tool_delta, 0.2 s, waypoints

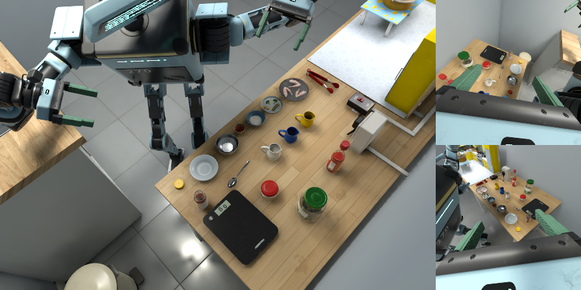R -395 653 504, 86 51 7, 19 -17 -97, 110. L 126 645 715, -45 54 -72, -84 1 54, 110. Camera 1877, -7 87 49, 100 8 0

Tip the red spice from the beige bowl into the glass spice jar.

L500500500500500500494
